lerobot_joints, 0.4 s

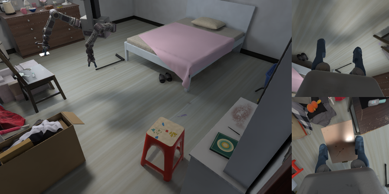R joints 135 25 -27 101 -3 -6 3, 396 -486 846, 31 -24 -92, -61 -80 0, 71. L joints 111 -3 33 99 31 -13 8, 359 81 748, 0 0 -100, 0 -100 0, 72. Torso joints 417. Base. Camera 1977 1128 1798, -75 -19 -63, -26 97 1
{"right_j1.pos": 135.1, "right_j2.pos": 24.5, "right_j3.pos": -27.4, "right_j4.pos": 101.1, "right_j5.pos": -2.7, "right_j6.pos": -6.1, "right_j7.pos": 2.8, "right_grip.pos": 98, "left_j1.pos": 110.7, "left_j2.pos": -2.9, "left_j3.pos": 33.2, "left_j4.pos": 98.6, "left_j5.pos": 30.8, "left_j6.pos": -13.3, "left_j7.pos": 7.8, "left_grip.pos": 100, "t1.pos": 416.5, "forward.pos": 0.0, "left.pos": 0.0, "turn_left.pos": 0.0}

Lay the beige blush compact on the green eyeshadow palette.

{"right_j1.pos": 135.2, "right_j2.pos": 24.5, "right_j3.pos": -27.5, "right_j4.pos": 101.1, "right_j5.pos": -2.7, "right_j6.pos": -6.1, "right_j7.pos": 2.8, "right_grip.pos": 85, "left_j1.pos": 110.6, "left_j2.pos": -2.9, "left_j3.pos": 33.2, "left_j4.pos": 98.6, "left_j5.pos": 30.7, "left_j6.pos": -13.3, "left_j7.pos": 7.8, "left_grip.pos": 100, "t1.pos": 416.5, "forward.pos": 23.0, "left.pos": 129.4, "turn_left.pos": 0.1}
